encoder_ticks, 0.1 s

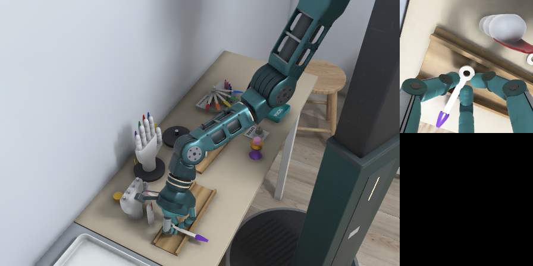R joints -85 22 53 27 -43 137, 84 471 34, 0 0 -100, 41 -91 0, 12, tips 0 -19 153, 13 8 152, -8 4 152. Torso joints 812. Base. Camera -475 801 997, 59 -42 -69, -59 -81 0
1077,2303,2654,2357,1564,3601,12,0,-19,153,13,8,152,-8,4,152,812,0,0,2048

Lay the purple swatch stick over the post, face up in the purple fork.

1077,2292,2702,2339,1529,3626,0,0,-15,152,12,7,152,-6,3,151,812,0,0,2048
